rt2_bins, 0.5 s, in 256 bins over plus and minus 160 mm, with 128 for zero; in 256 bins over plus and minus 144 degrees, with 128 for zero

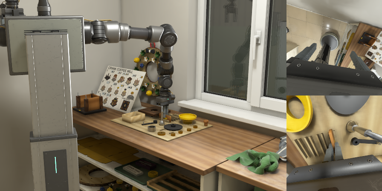R 196 -672 44, 0 0 -100, -43 90 0, 7. L 399 163 563, 0 0 -100, 47 -88 0, 110. Base. Camera -1807 42 666, 94 -27 -23, -28 -96 -1

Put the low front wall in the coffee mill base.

0 132 132 167 128 128 128 255 128 128 128 128 128 128 0 128 128 128
